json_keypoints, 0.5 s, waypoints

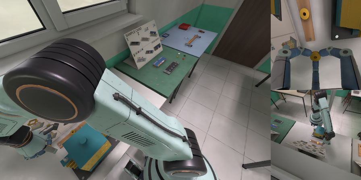R 408 310 68, 0 0 -100, -79 61 -1, 24, tips 0 -21 131, 16 9 131, -18 9 131. Base. Camera 27 151 631, 41 -50 -77, -77 -63 0
{"arm": {"points": [407.4, 310.3, 188.4, 425.1, 296.5, 68.5, 390.5, 323.2, 68.3], "thumb": [0.0, -20.9, 131.1], "index": [16.5, 8.8, 131.5], "middle": [-17.7, 9.4, 131.1]}, "base": [0.0, 0.0, 0.000]}

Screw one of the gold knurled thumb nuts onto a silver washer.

{"arm": {"points": [344.4, 358.5, 259.3, 358.7, 357.1, 139.4, 330.6, 360.5, 139.3], "thumb": [0.0, -16.3, 128.6], "index": [10.1, 4.3, 127.1], "middle": [-11.2, 6.5, 127.6]}}
